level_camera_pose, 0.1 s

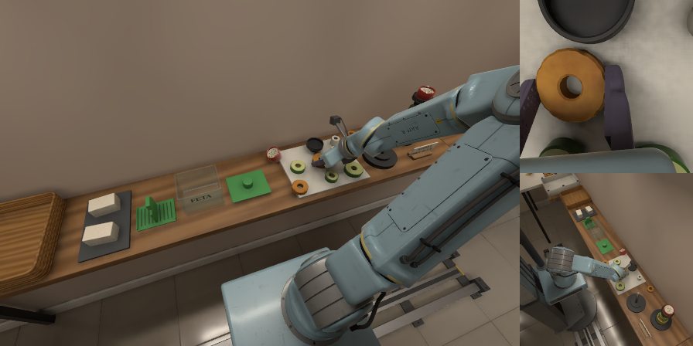R 226 543 516, -35 82 45, 78 -1 62, 55. Base. Camera 573, 0 78 63, 100 0 0
R557636379465582545578499562055 B500500500

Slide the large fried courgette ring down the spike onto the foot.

R557635379465582545578500562055
